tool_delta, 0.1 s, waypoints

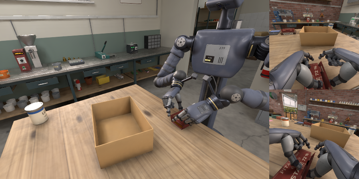R 187 400 519, 8 83 -55, -83 -25 -50, 52, tips 13 1 125, 15 93 125, 6 43 74, -10 41 66, -22 39 59. L 204 397 484, -38 78 49, 82 4 56, 52, tips 15 -1 124, 15 -92 126, 6 -44 74, -10 -41 66, -22 -39 60. Base. Camera 435, -2 45 89, 100 5 0

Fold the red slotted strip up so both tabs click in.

R504505503505500500498t502502500i500499500m500500499r500500499l500500500 L495500504501499501499t492498500i500500500m500500500r500500500l500500500 B500500500
